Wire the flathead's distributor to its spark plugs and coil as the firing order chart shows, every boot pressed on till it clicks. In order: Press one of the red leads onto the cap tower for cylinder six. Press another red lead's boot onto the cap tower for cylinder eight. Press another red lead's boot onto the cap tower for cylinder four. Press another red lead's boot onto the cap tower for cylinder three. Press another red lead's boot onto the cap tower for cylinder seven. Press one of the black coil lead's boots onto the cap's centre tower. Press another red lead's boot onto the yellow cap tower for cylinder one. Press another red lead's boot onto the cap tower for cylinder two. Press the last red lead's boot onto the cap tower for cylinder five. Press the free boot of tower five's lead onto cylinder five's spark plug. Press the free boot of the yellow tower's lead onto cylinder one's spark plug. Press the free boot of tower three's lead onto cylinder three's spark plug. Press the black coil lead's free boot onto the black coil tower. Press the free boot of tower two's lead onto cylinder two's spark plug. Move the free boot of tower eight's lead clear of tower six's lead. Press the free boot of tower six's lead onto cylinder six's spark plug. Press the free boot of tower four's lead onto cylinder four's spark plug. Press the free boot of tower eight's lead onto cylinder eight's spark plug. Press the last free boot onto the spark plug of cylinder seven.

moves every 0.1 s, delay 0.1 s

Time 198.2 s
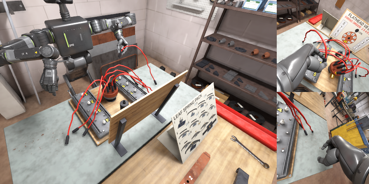C543 R382640395483599497518500402017t515524625i515570626m506543574r490540566l478539560e307598415 L469620473476559423403478514002t515465623i516441626m507455563r490457556l478458551e490588580

L469527458504493487500
L469527458504494487500e493516407
L475526462504494489500e488532422
L482525467504495491500e484535438
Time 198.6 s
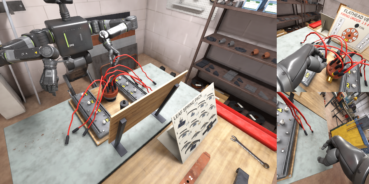C543 R382640394483599497518500402017t515524625i515570626m506543574r490540566l478539560e307598415 L457632456493566426400495504002t515465623i516441626m507455563r490457556l478458551e488593544

L489522474503496493500
L494516483501498495500
L498509491500499497500
L499505497
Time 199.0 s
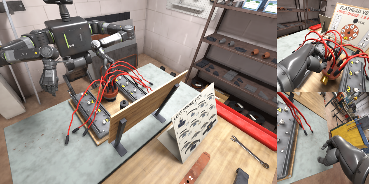C543 R382640394483599497518500402017t515524625i515570626m506543574r490540566l478539560e307598415 L453641445503569428400504500002t514465623i516441626m507455563r490457556l478458551e484600530

hold
hold
hold
hold
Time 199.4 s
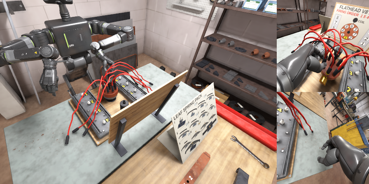C543 R382640395483599497518500402017t515524625i515570626m506543574r490540566l478539560e307598415 L453642445504569428400504499002t513465623i516441626m507455563r490457556l478458551e483600530

L501499502
hold
hold
hold
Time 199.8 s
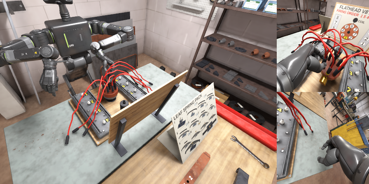C543 R382640395483599497518500402017t515524625i515570626m506543574r490540566l478539560e307598415 L453642445503569428400504499002t513465623i516441626m507455563r490457556l478458551e483600530

hold
hold
R502499502 L501499502
Lt507468485i508537479
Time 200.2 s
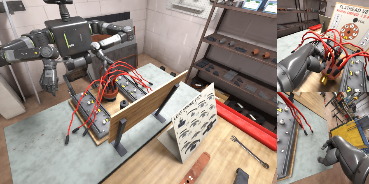C543 R382640395483599497518500402017t515524625i515570626m506543574r490540566l478539560e307598415 L453642445503569428400504499002t512465623i516441626m507455563r490457556l478458551e484600530

hold
R500498502 L500499502
L500499502
hold
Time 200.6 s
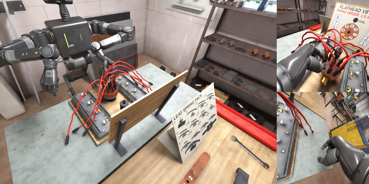C543 R383640395483599497518500402017t515524625i515570626m506543574r490540566l478539560e307598415 L454642445503569428400504499002t513465623i516441626m507455563r490457556l478458551e484600531

hold
hold
hold
hold
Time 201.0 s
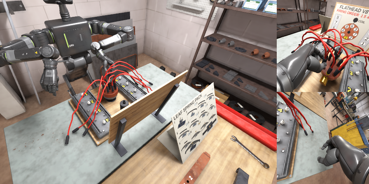C543 R383640395483599497518500402017t515524625i515570626m506543574r490540566l478539560e307598415 L454642445503569428400504499002t513466623i516441626m507455563r490457556l478458551e484600531

hold
hold
hold
Lt507468485i508536479
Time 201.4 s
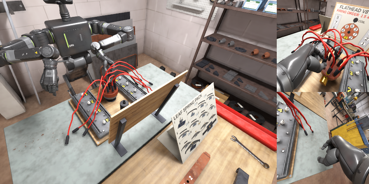C543 R382640395483599497518500402017t515524625i515570626m506543574r490540566l478539560e307598415 L454642445503569428400504499002t513466623i516441626m507455563r490457556l478458551e484600531

hold
hold
hold
hold
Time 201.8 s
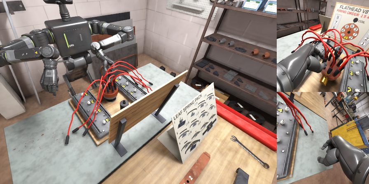C543 R382640395483599497518500402017t515524625i515570626m506543574r490540566l478539560e307598415 L454642445503569428400504499003t515466623i516442625m507455563r490457556l478458551e484600531

hold
hold
L503502496500500499500
L505505490500500498500
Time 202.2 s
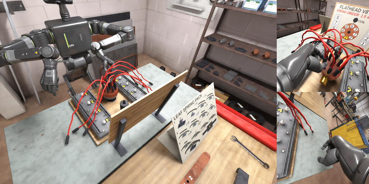C543 R382640395483599497518500402017t515524625i515570626m506543574r490540566l478539560e307598415 L454642445504569428400504499003t516466623i516442625m507455563r490457556l478458551e483601530

L505507491
L503507496500500499500e498508497
L501508500500500499500e499512499
L500508501e499515500
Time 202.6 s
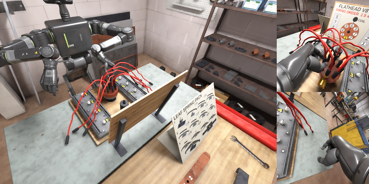C543 R382640395483599497518500402017t515524625i515570626m506543574r490540566l478539560e307598415 L455645441505569428400506499003t516466624i516442625m507455563r490457556l478458551e483604529

L498508502
L497508502
L498509501
L499510501e499512500
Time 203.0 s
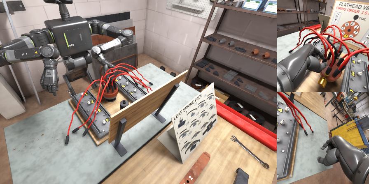C543 R383640395483599497518500402017t515524625i515570626m506543574r490540566l478539560e307598415 L455649441505569428400507499003t516466623i516442625m507455563r490457556l478458551e482608529

Le499511500
hold
hold
hold
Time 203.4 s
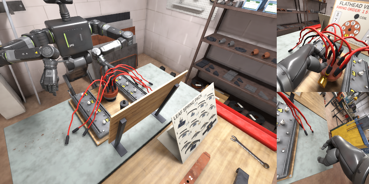C543 R383640395483599497518500402017t515524625i515570626m506543574r490540566l478539560e307598415 L455651441506569428400507499003t516466623i516442625m507455563r490457556l478458551e482610529

L498505502
L498508502e499511501
L498512502e498518502
L498514501e498518502
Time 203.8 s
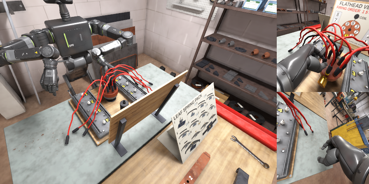C543 R383640395483599497518500402017t515524625i515570626m506543574r490540566l478539560e307598415 L455651441506568427400508499003t517466624i516442625m507455563r490457556l478458551e482613529

L498514501
hold
Lt502466483i507535480
L498508501
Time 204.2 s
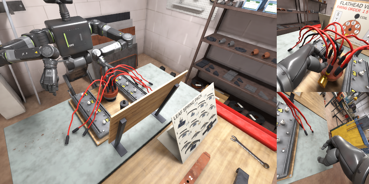C543 R382640395483599497518500402017t515524625i515570626m506543574r490540566l478539560e307598415 L455653441506568427400508499002t518466624i516442625m507455563r490457556l478458551e482615530

L499503501
L499498501
L499496501
L499496501
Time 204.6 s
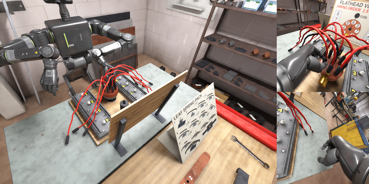C543 R383640395483599497518500402017t515524625i515570626m506543574r490540566l478539560e307598415 L455652441506569428400507499003t517466623i516442625m507455563r490457556l478458551e482615530

L499496501500500500500
hold
hold
hold
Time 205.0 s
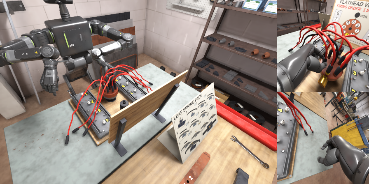C543 R383640395483599497518500402017t515524625i515570626m506543574r490540566l478539560e307598415 L455652441506570429400507499003t516466623i516442625m507455563r490457556l478458551e482615529

L499498502t504475490i505526488
L499499502t501493498i501508498
L500500502t500501500i500499500
Lt500501500i500499500
Lt500502500i500499500
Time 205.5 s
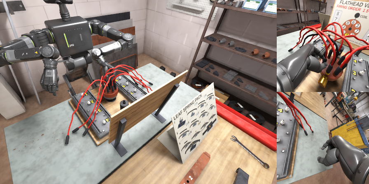C543 R382640395483599497518500402017t515524625i515570626m506543574r490540566l478539560e307598415 L455652441506569428400507499005t515468624i515439626m507455563r490457556l478458551e482615530

Lt500502500i500499500
Lt500506500i500494499m500500502r500501502l500501501
Li500493499m500502504r500502504l500501503
Li500495499m499502508r500503504l501502504
Lt500502501m499500506r500501506l501501505
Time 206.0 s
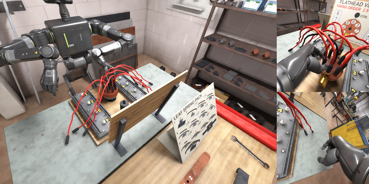C543 R382640395483599497518500402017t515524625i515570626m506543574r490540566l478539560e307598415 L455652441506570428400507499013t515472624i516433625m507456566r490459558l478460553e482615530

Lm499500506r500500503l500501503
L499497503m500501503r500500502
L499490510t500502501i499501501m500500503r500500502l500500502
L501483519501501500500t500504500i499499500
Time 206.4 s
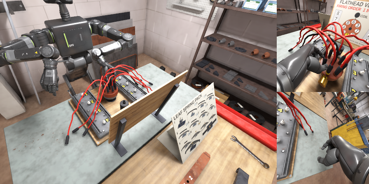C543 R383640395483599497518500402017t515524625i515570626m506543574r490540566l478539560e307598415 L455652442505570428400507499013t515473624i516432625m506457573r490460562l478461556e482615531

L512481530503504498500t500502500r500500502e516483529
L524484536506508496500i500499500m500500501r500500502l500500502e521478546
L535491539509512495500e521479562
L540496538510515494500e517482572
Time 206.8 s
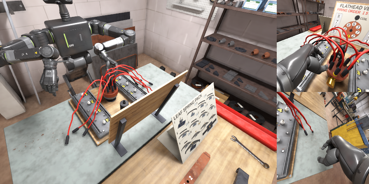C543 R382640395483599497518500402017t515524625i515570626m506543574r490540566l478539560e307598415 L461645454503574432401511508017t515476625i515431625m506456574r490460565l478461559e490607548

L544500535511516494500e510485573
L545501531511516494500l501500500e503486568
L546504527511516494500
L547506522511516493500
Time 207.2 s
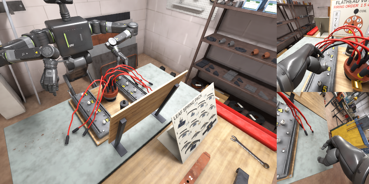C543 R383640395483599497518500402017t515524625i515570626m506543574r490540566l478539560e307598415 L479646468496583445406516532017t515476625i515431626m506457574r490460566l479461560e492601576

L549510517511516493500
L550513512511515493500
L552517509511515493500
L553518507511516493500e500492500
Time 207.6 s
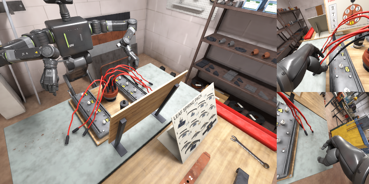C543 R383640395483599497518500402017t515524625i515570626m506543574r490540566l478539560e307598415 L499652476493592461418517554017t515476625i515431626m506457574r490460566l479461560e490601586

L552518506511516493500e501492494
L552517505511516493500
L551519506511516493500
L551519506511516492500
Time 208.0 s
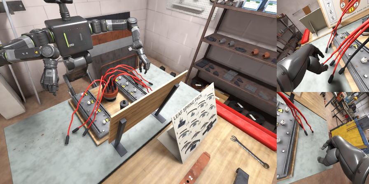C543 R383640395483599497518500402017t515524625i515570626m506543574r490540566l478539560e307598415 L521660479494597477434513574017t515476625i515431626m506457574r490460566l479461560e491598581

L549518505511515492500
L544519504511515492500
L527524501511516493500
L509526498510515493500
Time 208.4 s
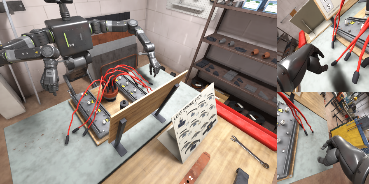C543 R383640395483599497518500402017t515524625i515570626m506543574r490540566l478539560e307598415 L541669481501600494453506588017t515476625i515431626m506457574r490460566l479461560e492603569

L495523495507510495500
L489517495504505497500
L490510497
L494504499501501499500
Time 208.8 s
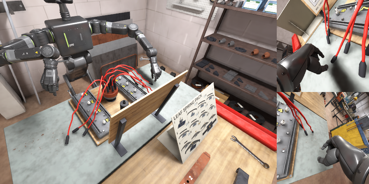C543 R383640395483599497518500402017t515524625i515570626m506543574r490540566l478539560e307598415 L540678479506600502465500594017t515476625i515431626m506457574r490460566l479461560e492606565

hold
hold
hold
hold
hold
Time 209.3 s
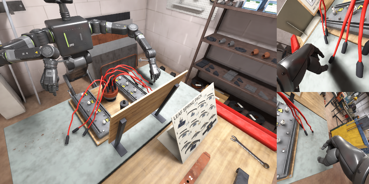C543 R383640395483599497518500402017t515524625i515570626m506543574r490540566l478539560e307598415 L539679479506600503465500594017t515476625i515431626m506457574r490460566l479461560e492606565

L499499501
hold
L498499501
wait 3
L495503498499502501500
L491507495498503501500e500504498
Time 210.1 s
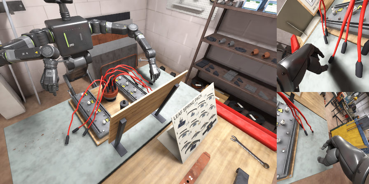C543 R383640395483599497518500402017t515524625i515570626m506543574r490540566l478539560e307598415 L538679479506600502466500594017t515476625i515431626m506457574r490460566l479461560e492607565

L489509495499502501500e500504497
L490508496500501501500e500502496
L490508497500501501500e499501498
L491508498
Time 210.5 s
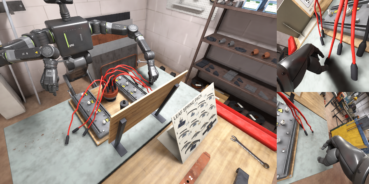C543 R383640395483599497518500402017t515524625i515570626m506543574r490540566l478539560e307598415 L535683477505600501468500595017t515476625i515431626m506457574r490460566l479461560e492608564

L494504499
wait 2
Lt500496500i500503500
Lt500495499i500505499
Lt501483496i502516496m500500498r500500498l500500498
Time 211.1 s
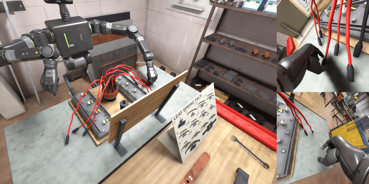C543 R383640395483599497518500402017t515524625i515570626m506543574r490540566l478539560e307598415 L533685476504600501468500595015t515474625i515432626m506457574r490460566l479461560e492608564

Lt500499500i500502500m500499500r500500501l500501500
Lt501489497i501510497m500500499r500500499l500500499
Lt502483494i503517494m500500497r500500497l500500497
Lt503477491i504522491r500500497l501500497
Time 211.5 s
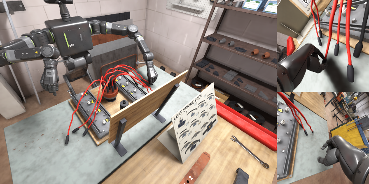C543 R383640395483599497518500402017t515524625i515570626m506543574r490540566l478539560e307598415 L533685476504600501468500595004t515467623i516439624m506456573r490460565l479461559e492608564

Lt503470486i505528486m500500497r500500497l501499497
Lt504470486i504529485m500500497r500500497l501499498
Lt504469485i503530484m500500497l500500498
Lm500500497r500500497l500500498
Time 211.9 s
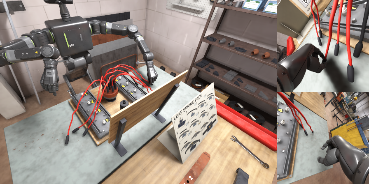C543 R383640395483599497518500402017t515524625i515570626m506543574r490540566l478539560e307598415 L533685476504600501468500595001t515465623i517440624m506456569r491460561l479460555e492608564

Lt505469485m500500497r499500497l500500498
L500498501
L502492501m500500497r500499498l500499498
L504485502
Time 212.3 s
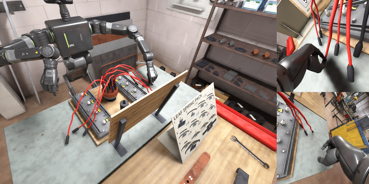C543 R383640395483599497518500402017t515524625i515570626m506543574r490540566l478539560e307598415 L533685477504600502468500595001t515465623i517440624m506456565r490460558l479460552e492608564

L505482502
L504484502t506469485m500499499r499499499l500499499
L502490502
L501494501
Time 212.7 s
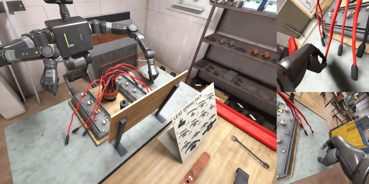C543 R383640395483599497518500402017t515524625i515570626m506543574r490540566l478539560e307598415 L536679477504600501468500595002t515465623i517440624m506456563r490459556l478459551e492606565

L500497501r500498499
hold
hold
hold
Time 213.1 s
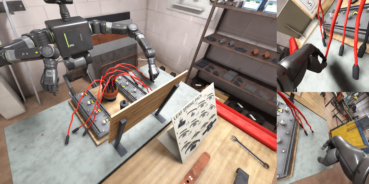C543 R383640395483599497518500402017t515524625i515570626m506543574r490540566l478539560e307598415 L536678477504600501468500595002t515465623i517440624m506455563r490457556l478458551e492606565

L493491504498499502500
L486481508496497506500
L476470512494495510500
L468465513492493513500e498484533
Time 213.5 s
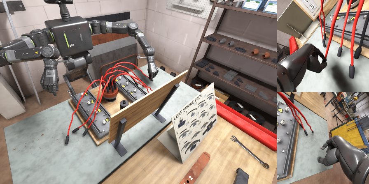C543 R383640395483599497518500402017t515524625i515570626m506543574r490540566l478539560e307598415 L531671480497600497465502594002t515465623i517440624m506455563r490457555l478458551e492603572

L460467510491492515500e496486534
L454473505491492516500
L450480501492493515500
L448484498492493515500
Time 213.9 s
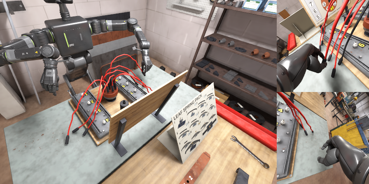C543 R383640395483599497518500402017t515524625i515570626m506543574r490540566l478539560e307598415 L512660482478596482453505588002t515465623i517440624m506455563r490457555l478458551e490599585

L447485497492493515500
L447486497492493515500
L446486497491493515500
L446487498491493515500
